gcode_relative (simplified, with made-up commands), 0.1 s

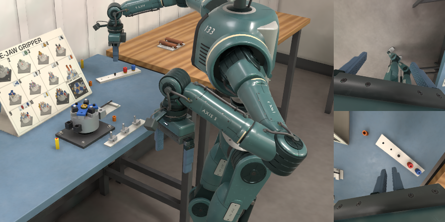R 461 -520 114, 0 0 -100, -4 -100 0, 15. L 232 420 238, -1 -1 -100, 58 -82 0, 110. Base. Camera 273 1456 945, -2 -87 -48, -100 1 3

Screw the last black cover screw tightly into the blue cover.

T1 G91 G1 X-0.5 Y-12.6 Z-8.6 A0.3 B0.3 C2.6 S14.6
